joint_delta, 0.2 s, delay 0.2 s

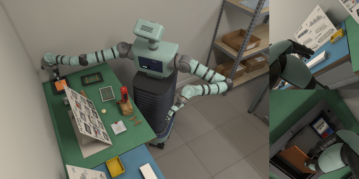R joints 79 61 115 37 -27 -131 98, 410 -679 69, 47 66 -59, -44 -40 -80, 0, tips 13 33 104, 18 42 105, 3 44 105. L joints 7 78 4 143 50 -59 68, 463 266 135, 44 -12 -89, -86 23 -46, 81, tips 13 10 103, 18 -89 104, 3 -89 105. Torso joints 171. Base. Camera 1226 412 1165, -63 -32 -71, -41 91 -4

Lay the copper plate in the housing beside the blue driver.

R494505508488502501504500t502513495i499491496m500497499 Lt500500500 B500500500
